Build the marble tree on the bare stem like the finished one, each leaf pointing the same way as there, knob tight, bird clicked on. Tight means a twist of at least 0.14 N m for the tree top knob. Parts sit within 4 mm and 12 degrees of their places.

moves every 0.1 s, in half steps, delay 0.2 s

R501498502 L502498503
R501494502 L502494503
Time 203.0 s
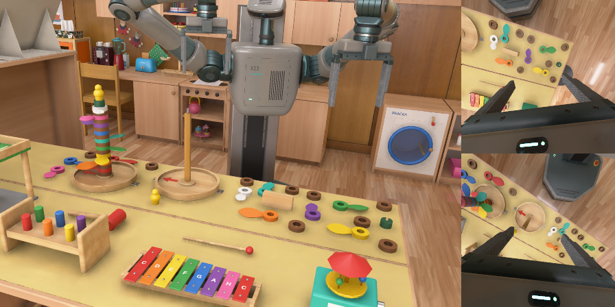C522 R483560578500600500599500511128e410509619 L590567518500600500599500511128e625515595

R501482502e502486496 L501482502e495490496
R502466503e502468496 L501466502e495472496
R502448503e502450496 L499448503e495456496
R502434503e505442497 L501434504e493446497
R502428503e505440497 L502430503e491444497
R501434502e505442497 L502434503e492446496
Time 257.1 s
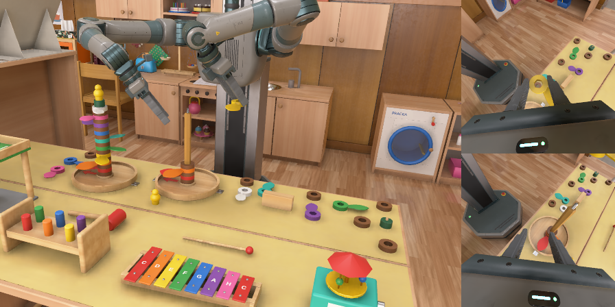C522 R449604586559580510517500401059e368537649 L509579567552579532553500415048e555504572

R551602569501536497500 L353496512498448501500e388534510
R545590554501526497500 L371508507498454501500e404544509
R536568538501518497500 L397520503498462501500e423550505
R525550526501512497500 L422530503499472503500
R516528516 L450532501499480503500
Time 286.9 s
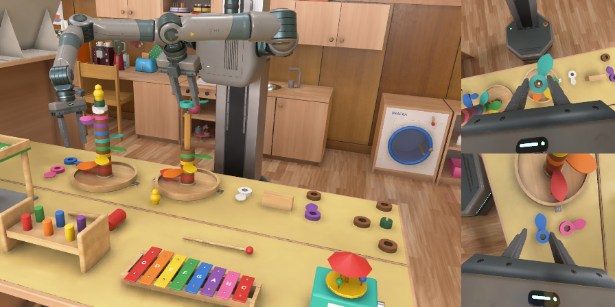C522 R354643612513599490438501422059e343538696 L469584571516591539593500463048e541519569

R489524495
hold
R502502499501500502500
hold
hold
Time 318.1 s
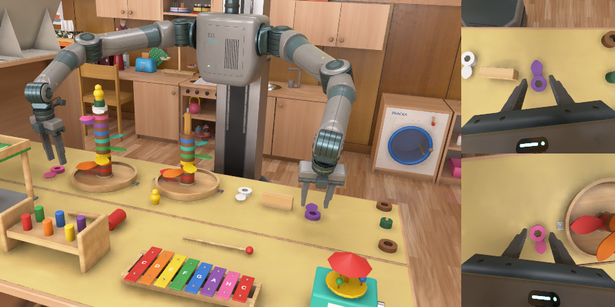C522 R345650590507599512585500447059e360554660 L573650524505591542599500487058e590557573

L499530503
L499518503
L499510503
L499504503498500501460
L499498503498500501460
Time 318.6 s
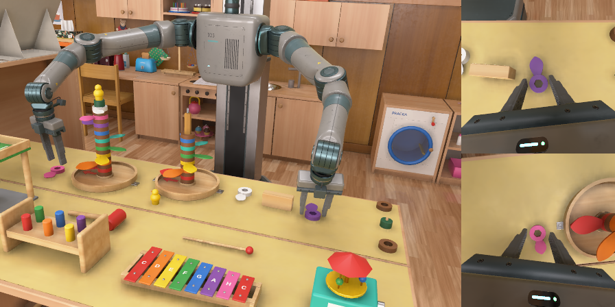C522 R346650590507599512585500447059e360554660 L573658524505590542599500487058e587563573

L501494502500500500460
L501494502500500500490
L499490503500500500490
L496482505500498500490e497486495
L492466506e506476498
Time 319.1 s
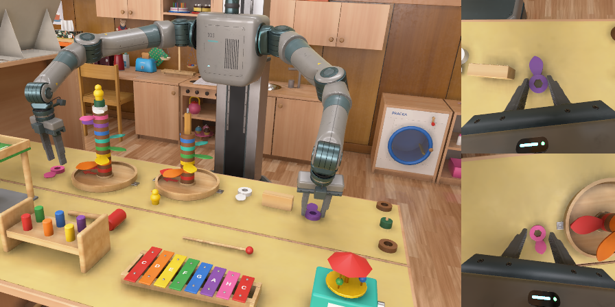C522 R345650590507599512585500447059e360554660 L573658524505591542599500487049e587563573

L478438513500490500500e523458498
L459410521500484500500
L437386532500476500500
L418372540500468500500
L403368546501462502500e540430511
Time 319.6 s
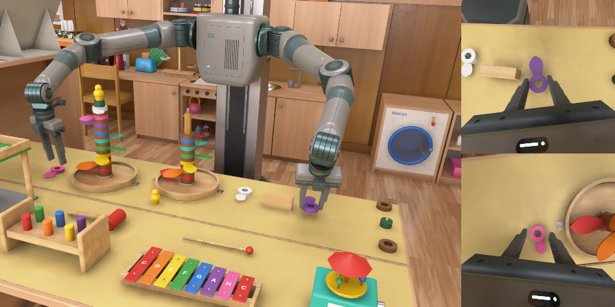C522 R346650590507599512585500447059e360554660 L570650525504591542600500491049e592556573

L393368550503458501500
L387370552503456501500
L384374554503456501500
L381378556501454502500e508446504
L379380557501454502500
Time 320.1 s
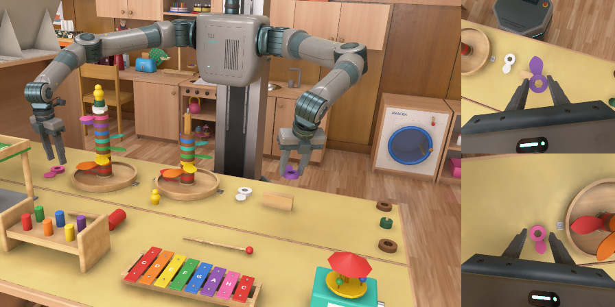C522 R345650590507599512585500447059e360554660 L551625534493591541599500517049e601542575

L376384557501454502500
L373388556501452502500
L370392559501452502500
L367398558501450502500e474450494
L362406561501448502500e465446492
